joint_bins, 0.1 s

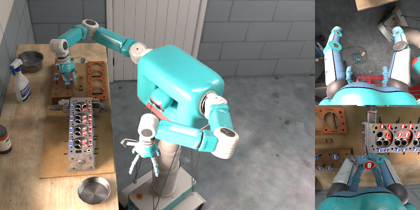R joints 64 87 -46 102 113 -103 23, 389 -400 259, -15 17 -97, 97 22 -11, 1, tips 0 -5 121, 6 0 123, 0 10 123, -6 0 122. L joints 99 68 -74 96 -70 98 -39, 460 277 311, 0 0 -100, 0 -100 0, 126, tips 0 73 123, 73 0 123, 0 -73 123, -73 0 123. Torso joints 492. Base. Camera 1070 910 1441, -52 -52 -68, -75 66 8

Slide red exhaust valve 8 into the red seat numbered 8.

130 119 126 129 126 130 137 0 128 128 128 128 128 128 128 128 128 128 128 128 128 128 128 128 128 128 128 255 128 128 128 128 128 128 128 128 128 128 128 128 128 128 128 128
